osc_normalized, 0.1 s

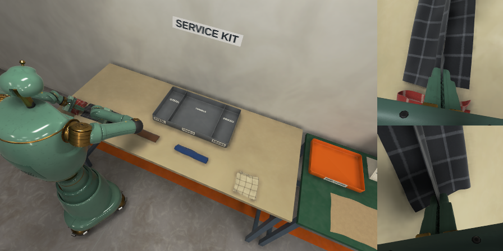R 423 -90 45, 50 3 -87, 87 -2 50, 2. L 417 157 45, 41 -53 -75, -87 4 -50, 2. Base. Camera -358 -900 1287, 60 17 -78, 35 -93 7

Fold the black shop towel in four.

[-0.017, 0.001, -0.023, -0.004, -0.036, 0.002, 1.00, -0.023, 0.000, -0.022, 0.005, -0.020, 0.009, 1.00, 0.000, 0.000, 0.000]
